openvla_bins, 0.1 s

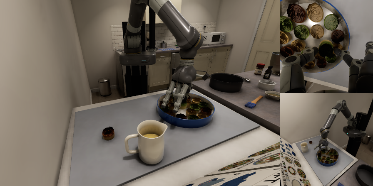R 208 35 658, 1 91 41, -69 30 -66, 46, tips 0 -36 176, 30 115 165, 0 33 178, -30 115 165. Base. Camera 435, -4 -90 -43

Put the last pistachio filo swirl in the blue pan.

128 133 131 128 128 128 52 128 128 128 128 128 128 128 128 128 128 128 128 128 128 128
